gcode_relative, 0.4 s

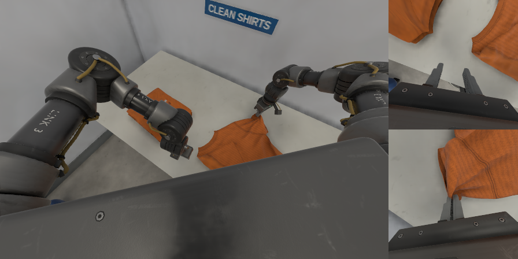R 498 -498 69, 0 0 -100, -34 94 0, 3. L 334 3 141, 17 -5 -98, -59 -81 -6, 48. Base. Head -12 62. Camera 114 -14 765, 46 -10 -88, -21 -98 0

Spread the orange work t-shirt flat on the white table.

T1 G91 G1 X-38.4 Y49.4 Z69.6 A0.2 B-0.1 C6.0 S0.0
